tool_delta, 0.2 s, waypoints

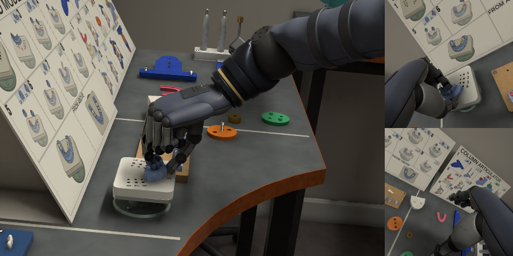R 129 161 1171, 0 100 0, -98 0 17, 96, tips 15 -12 123, 21 106 124, 4 106 125, -13 107 122, -28 104 102. L -8 402 821, -18 98 -5, 97 18 15, 5, tips 15 -33 123, 16 -61 125, 6 -45 62, -10 -42 56, -22 -42 51. Camera 472, 3 39 92, 100 -9 0

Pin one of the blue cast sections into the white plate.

R500500500500500500500 L500500502500500500495t501493498i501507498m500500500r500500501l500500500
